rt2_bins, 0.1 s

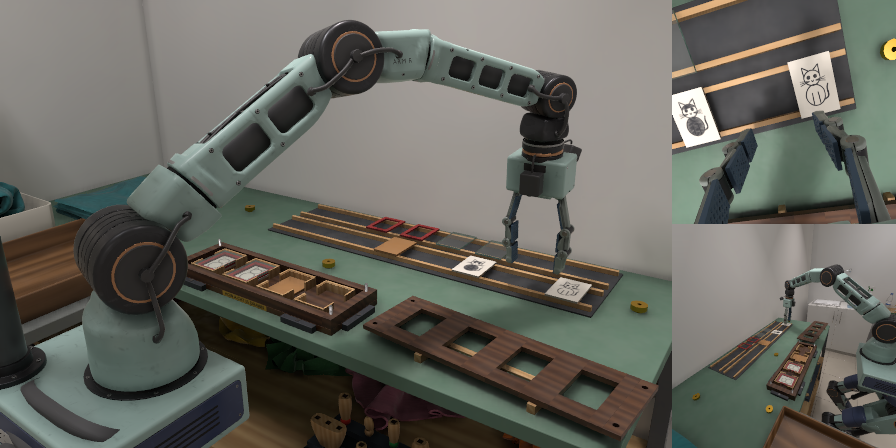R 634 -267 83, 7 1 -100, 0 -100 -1, 70. Base. Camera -336 -601 512, 73 58 -35, 61 -79 -3

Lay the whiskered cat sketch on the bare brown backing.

0 135 116 125 129 127 128 125 128 128 128
